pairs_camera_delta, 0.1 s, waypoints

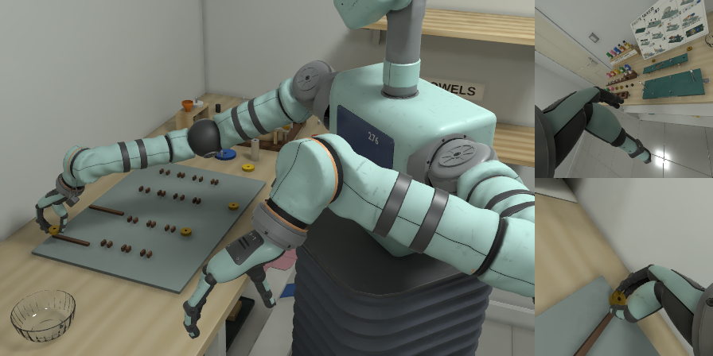R -514 121 1381, -1 88 48, -99 -8 13, 19, tips 13 22 104, 20 55 105, 5 53 105. L -42 160 682, -2 88 48, 90 -19 38, 81, tips 13 10 103, 18 -89 104, 3 -90 105. Base. Camera 828, 2 -88 -48

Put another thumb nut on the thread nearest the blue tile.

R: position x=-1 y=+1 z=-2 rotation rx=-0.1 ry=-0.5 rz=-0.2 grip=-14 thumb thumb_x=+3 thumb_y=+25 thumb_z=-9 index index_x=-2 index_y=-14 index_z=-5 middle middle_x=-1 middle_y=-10 middle_z=-5 | L: position x=+0 y=+3 z=-2 | base forward=-19 left=-18 turn_left=-0.1
